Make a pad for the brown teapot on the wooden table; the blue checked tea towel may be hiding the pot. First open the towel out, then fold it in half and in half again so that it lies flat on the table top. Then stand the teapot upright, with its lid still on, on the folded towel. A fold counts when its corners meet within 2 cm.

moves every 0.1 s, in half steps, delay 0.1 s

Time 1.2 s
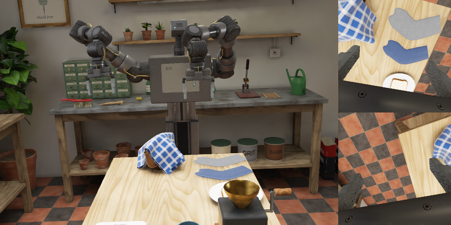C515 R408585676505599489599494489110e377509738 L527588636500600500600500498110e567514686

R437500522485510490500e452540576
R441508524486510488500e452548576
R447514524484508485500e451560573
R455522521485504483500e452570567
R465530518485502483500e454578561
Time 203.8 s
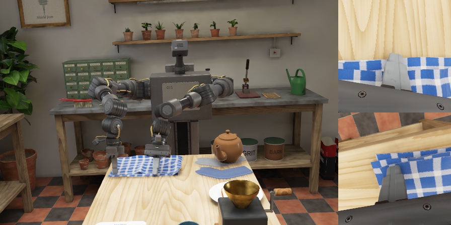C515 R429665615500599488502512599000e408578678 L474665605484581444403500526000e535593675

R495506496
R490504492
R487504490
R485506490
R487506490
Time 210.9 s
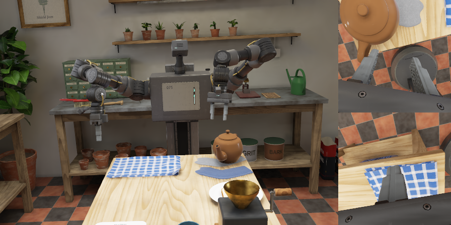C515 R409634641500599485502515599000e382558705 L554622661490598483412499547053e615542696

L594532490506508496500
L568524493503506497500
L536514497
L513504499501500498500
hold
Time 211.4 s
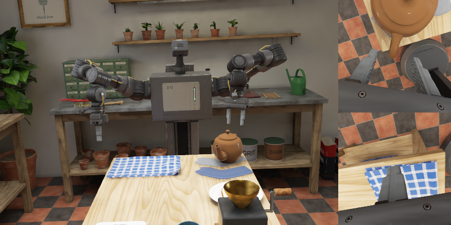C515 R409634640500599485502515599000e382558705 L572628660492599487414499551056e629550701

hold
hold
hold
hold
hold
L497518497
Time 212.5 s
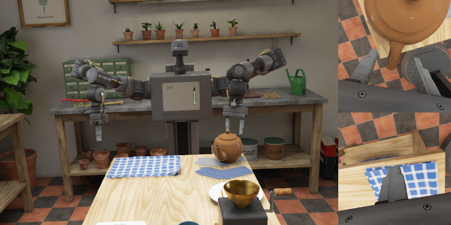C515 R409634640500599485502515599000e382557705 L570641658492599488414500551056e628555696

L493570491
L496562494
L497548497
L499536497
L499520497
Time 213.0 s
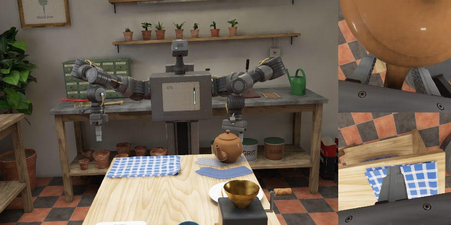C515 R409634640500599485502515599000e382558705 L569656656492599488414500551056e626565689

hold
hold
L499498502500500500460
L499498502500500500460
L500500500500500500460
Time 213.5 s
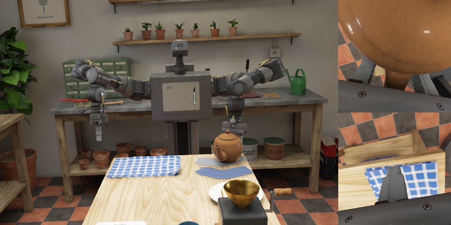C515 R409634640500599485502515599000e382558705 L569658656492599488414500551045e626567688

L500500500500500500462
hold
hold
hold
L500492500
L500484500497500501500
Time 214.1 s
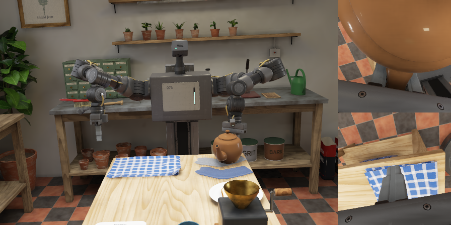C515 R409634640500599485502515599000e382558705 L569657656492599488414500551020e626566688

L499474497
L499464497495500502500
L499466502495500502500
L499472502
L500480500
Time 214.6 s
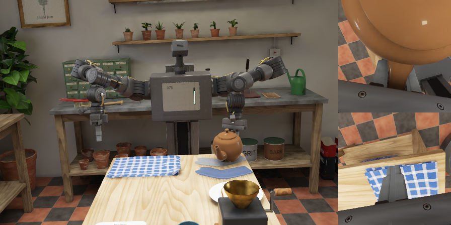C515 R409634640500599485502515599000e382558705 L569652656492599487414500551017e626564690

L500484500
hold
L498492499494500504500
hold
L500496500494500504500
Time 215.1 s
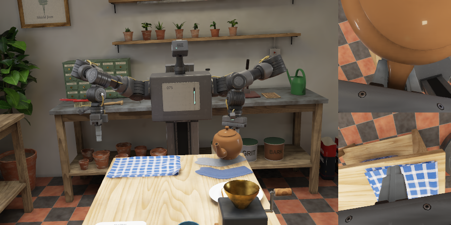C515 R409634640500599485502515599000e382558705 L569650656492599486414500551017e627562690

hold
hold
L487480499495500502500e488486502
L472466500e478474500
L455452499494500504500e467468497
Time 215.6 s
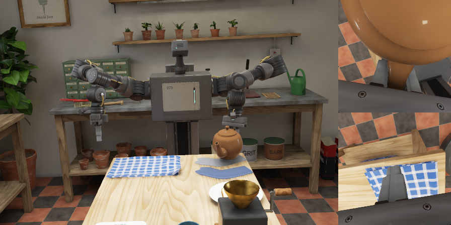C515 R409634640500599485502515599000e382558705 L568650655491599485414500551017e627562691

L442448498494500504500e459466494
L426454496494500504500e443468486
L413466495494502504500e429474478
L402482497e419484470
L397490498e413490469
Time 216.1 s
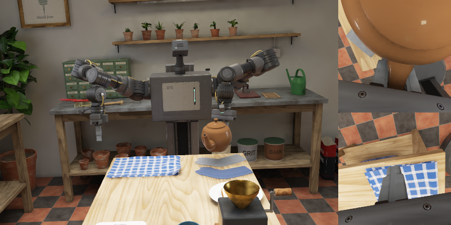C515 R409634640500599485502515599000e382558705 L553640655490598484414500551017e615554687

L396494497e409494470
L398494496494502504500e408496476
L396494495494504504500e407496480
L397494498e405502484
L397494498e404504487
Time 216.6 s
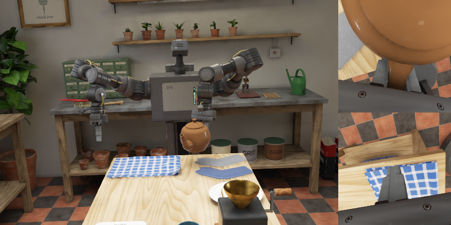C515 R409634640500599485502515599000e382557705 L529640653490598483415500552017e592552680

L397494498497502503500e403502494
L398494496e404502498
L396494495496502505500e402504504
L396494497
L398494496494502504500
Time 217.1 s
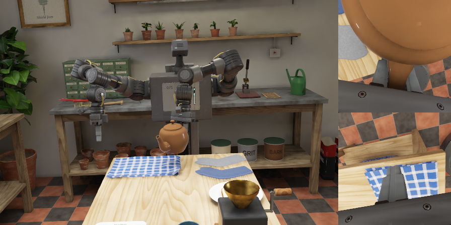C515 R409634640500599485502515599000e382558705 L503640652490598484415500553017e568553678

L404498498
L409506496495502502500
L425522498
L443534497
L462546498
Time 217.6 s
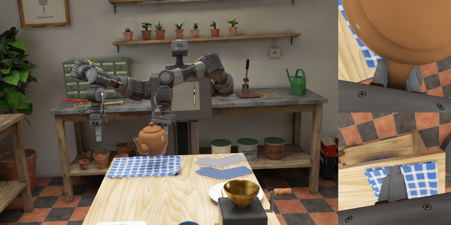C515 R408634640500599485502515599000e382558705 L481642651490598484416500554017e545558681

L475550497
L487546499499500502500
L494536500500500500500
L496526500500500500500
L498516499500500500500
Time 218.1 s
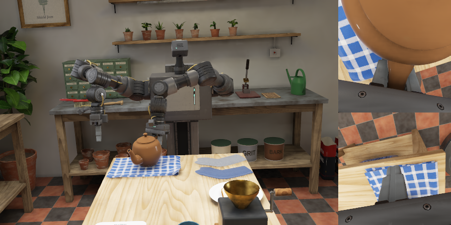C515 R409634640500599485502515599000e382558705 L475654650490598485416500554017e538567680

L500506500
hold
hold
hold
hold
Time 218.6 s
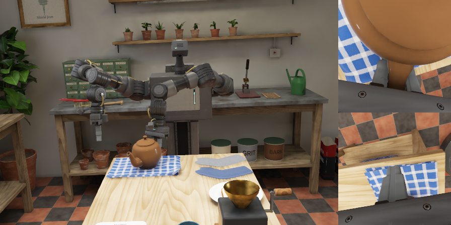C515 R409634640500599485502515599000e382558705 L474656650490598485416500554017e537568679

L502504501505500498538
hold
hold
R500500500 L500502500501500498500
hold
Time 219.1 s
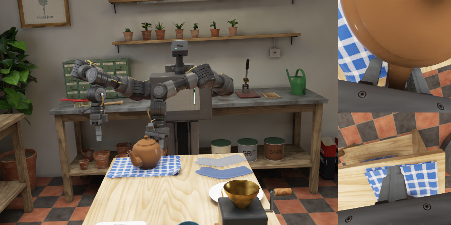C515 R409634640500599485502515599000e382558705 L474657650491599487416499554043e537569679

hold
L501488503
L503472503
L504446506
L507424509
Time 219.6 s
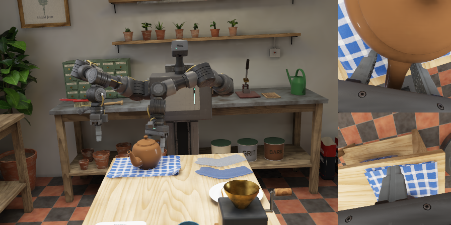C515 R409634640500599485502515599000e382558705 L474654651491599487416500555055e536568680

L511408515
L515406521
L522408530e529430525
L530414544
L539424559
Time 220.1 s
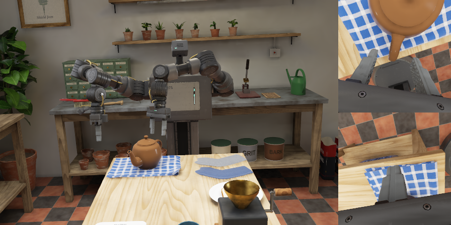C515 R408634640500599485502515599000e382558705 L479630657491599487416500554055e543550686

L546432568
L546442564
L537454552e544450524
L524472536e526458526
L510488517
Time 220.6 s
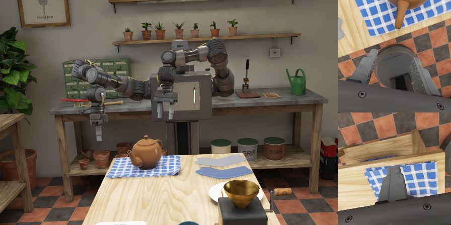C515 R409634640500599485502515599000e382558705 L487618670491599486416500554055e554540689

L502498505
hold
hold
hold
hold
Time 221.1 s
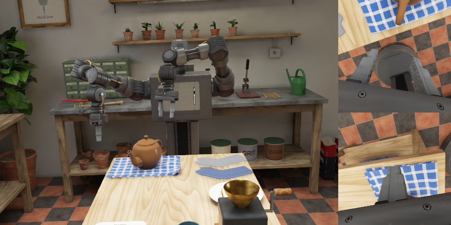C515 R409634640500599485502515599000e382558705 L488617671491599487416500554055e555537691

hold
L502500501
hold
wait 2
R500500500500500500540
R500500500500500500540
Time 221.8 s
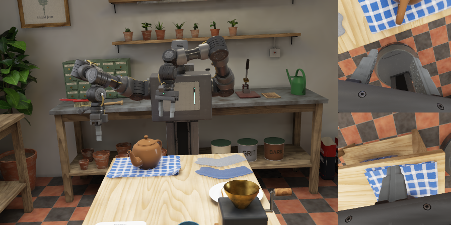C515 R409634641500599485502515599000e382558705 L488617671491599487416500554055e555537691

R500500500500500500540
R502500501500500500540
R502498501500500500540
R500498500500500500528
hold
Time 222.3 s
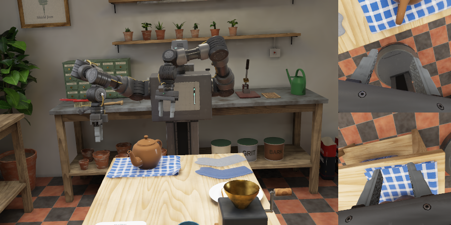C515 R409634641500599485502515599049e382558705 L488617671491599487416500554055e555537691

R500500500
hold
hold
hold
hold
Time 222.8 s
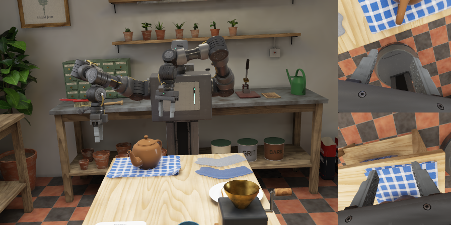C515 R409634640500599485502515599055e382558705 L488617671491599487416500554055e555537691

hold
hold
hold
hold
hold
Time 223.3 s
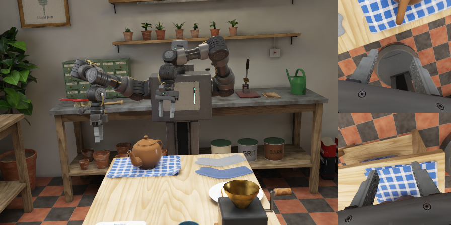C515 R409634640500599485502515599055e382558705 L488617671491599487416500554055e555537691

done
